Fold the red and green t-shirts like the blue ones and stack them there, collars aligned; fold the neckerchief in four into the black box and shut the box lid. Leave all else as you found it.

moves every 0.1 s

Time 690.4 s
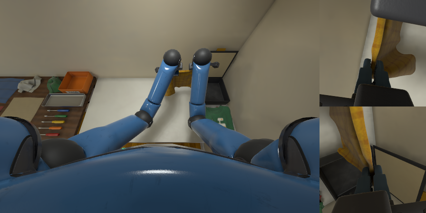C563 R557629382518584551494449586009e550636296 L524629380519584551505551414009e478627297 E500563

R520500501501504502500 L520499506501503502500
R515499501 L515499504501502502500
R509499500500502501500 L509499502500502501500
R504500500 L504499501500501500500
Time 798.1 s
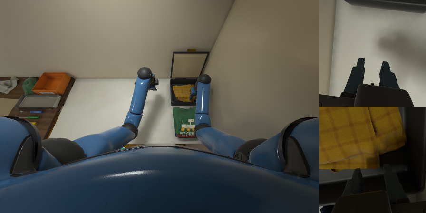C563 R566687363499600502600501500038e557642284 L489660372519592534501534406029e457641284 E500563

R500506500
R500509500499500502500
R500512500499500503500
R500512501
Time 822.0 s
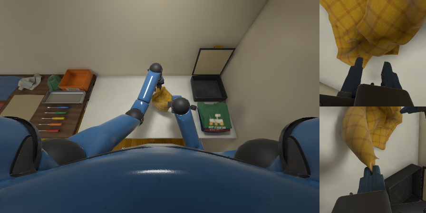C563 R521651333500585552500448585002e552650248 L493676379501600509408504462035e465630299 E500563

L510505500499509501500
L511505500499509501500
L512506499498510502500
L514508500498513503500
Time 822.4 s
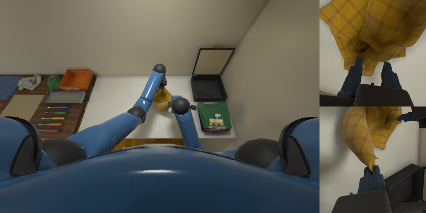C563 R521651333500585552500448585002e551650248 L498679379499600506403501476035e467628301 E500563

L516509500498515503500
L515508500498514502500
L513507500498512502500
L509505499499508501500
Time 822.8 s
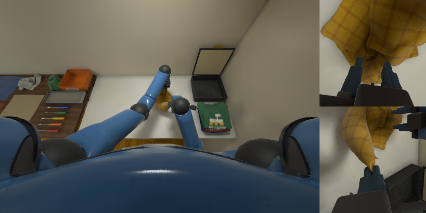C563 R521651333500585552500448585002e551650248 L504682379497600504400497495035e472624304 E500563

L505503500500505501500
L502501500
hold
L500500500
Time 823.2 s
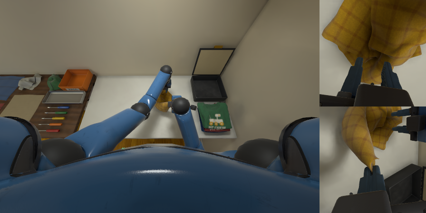C563 R521651333500585552500448585002e551650248 L506683379496600504400496499035e473623305 E500563

hold
hold
L500503500500497501500
L499508500499494502500
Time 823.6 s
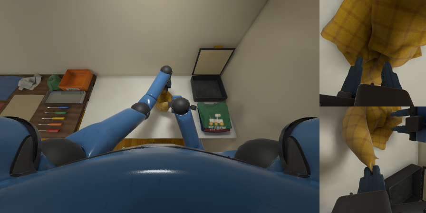C563 R521651333500585552500448585002e551650248 L506684379495600503400495496035e473622305 E500563

L499512500499491503500
R500500500499500500500 L499515501500488504497
L499516501500490503500
L500513501500493502497
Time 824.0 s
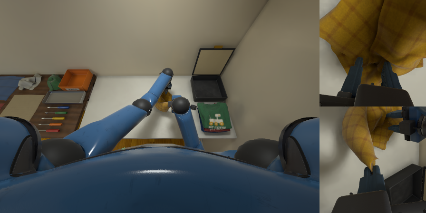C563 R521651333500586551500449586002e551650248 L505691379490599501402490482034e475618308 E500563

L500511500500496501500
L500508500
L500507499
L500506500
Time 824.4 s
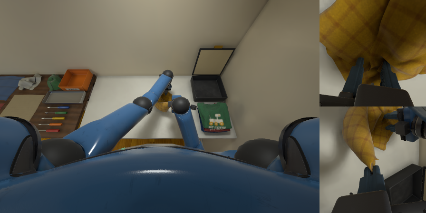C563 R521651333500586551500449586002e551650248 L505695379489599501403490479032e477616310 E500563

L500505500
L500503500
L500502500
hold
hold
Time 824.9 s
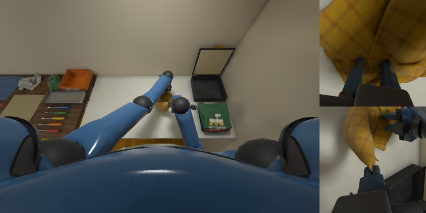C563 R521651333500586551500449586002e551650248 L505696379489599501403490479032e477615310 E500563

L500500500500500500495
hold
hold
hold
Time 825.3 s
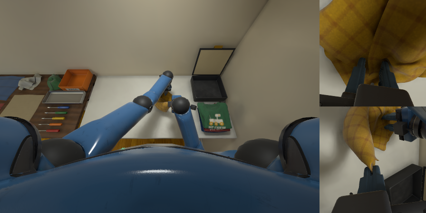C563 R521651333500586551500449586002e551650248 L505696379489599501403490479027e477615310 E500563

L500500500500500500496
hold
hold
hold
L500500500500500500495
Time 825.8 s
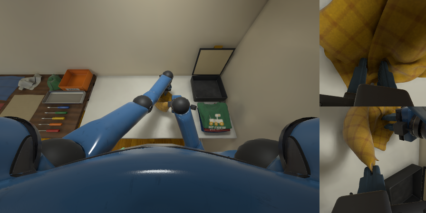C563 R521651333500586551500449586002e551650248 L505696379489599501403490479023e477615310 E500563

hold
hold
hold
L500500499500500500495
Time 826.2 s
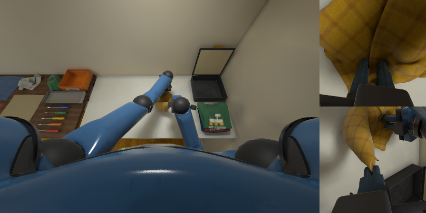C563 R521651333500586551500449586002e551650248 L505696379489599501403490479013e477614311 E500563

hold
hold
hold
L500499500500500500496
hold
